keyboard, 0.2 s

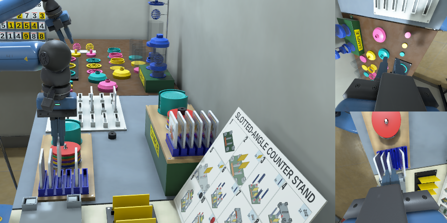R -256 491 1013, -1 100 1, 98 0 19, 5. L -404 418 1827, 33 92 20, -92 36 -12, 22. Base. Camera 630, 2 37 93, 100 -5 0

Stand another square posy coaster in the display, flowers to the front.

R> f12 s2 x5
